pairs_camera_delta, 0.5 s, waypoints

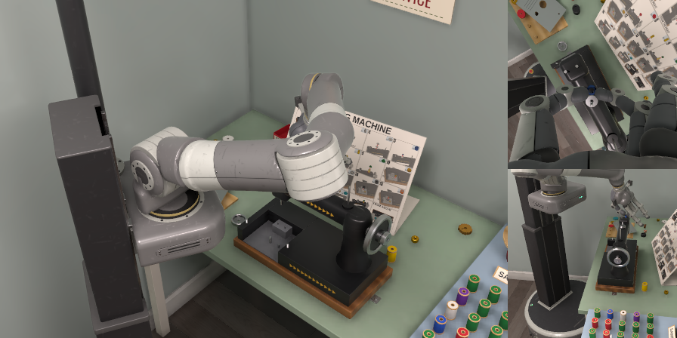R 133 -23 1659, -7 53 84, 95 -22 22, 9, tips 0 -18 158, 30 106 170, 0 14 160, -30 108 170. Base. Camera 1321, -2 -78 -62

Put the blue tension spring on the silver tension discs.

position x=+13 y=+23 z=-23 rotation rx=-0.2 ry=-0.4 rz=-0.4 grip=-9 thumb thumb_x=+0 thumb_y=+3 thumb_z=-2 index index_x=+0 index_y=+0 index_z=+0 middle middle_x=+0 middle_y=-4 middle_z=-2 ring ring_x=+0 ring_y=+5 ring_z=-4 | base forward=+0 left=+0 turn_left=+0.0
